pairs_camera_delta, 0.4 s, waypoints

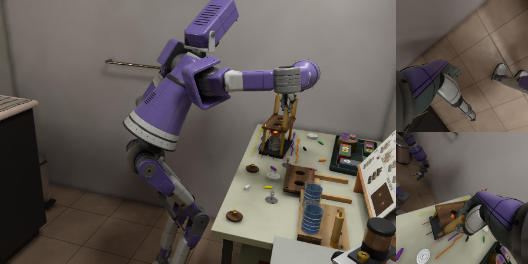R 414 -106 1687, -4 93 36, -28 -35 89, 17, tips 14 31 124, 24 63 125, 6 62 125, -10 42 56. L -248 240 2162, -28 82 -50, -4 -53 -85, 96, tips 15 12 123, 21 -106 124, 4 -106 125, -13 -107 122. Base. Camera 1512, 5 -93 -37

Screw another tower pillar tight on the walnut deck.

R: position x=-1 y=+0 z=+1 rotation rx=-1.6 ry=+38.2 rz=+15.2 grip=-15 thumb thumb_x=+2 thumb_y=+18 thumb_z=-6 index index_x=-1 index_y=-6 index_z=-2 middle middle_x=+0 middle_y=-8 middle_z=-3 ring ring_x=+0 ring_y=+0 ring_z=+0 | L: position x=+0 y=+0 z=+0
